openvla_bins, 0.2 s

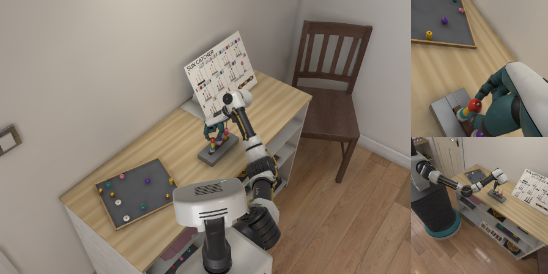R 34 6 1591, -1 79 61, -100 -7 6, 9, tips 15 31 124, 15 65 125, 6 45 63, -10 43 56, -22 42 51. Base. Camera 2063, 0 -70 -72

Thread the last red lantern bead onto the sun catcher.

128 129 129 128 128 128 21 127 122 129 127 134 129 128 128 128 128 128 128 128 128 128 128 128 128
